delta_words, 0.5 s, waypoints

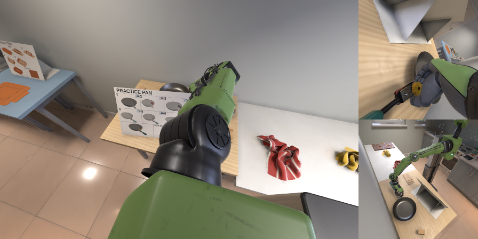R 108 629 663, -5 92 39, -95 7 -30, 43, tips 15 18 124, 24 76 125, 6 76 126, -10 41 66. Base. Head -74 56. Camera 700, 0 83 56, 100 0 0

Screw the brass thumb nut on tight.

R down 2 near 1 tipaway 0 close 10t500504500i500496500m500494500r500500499 B500500500
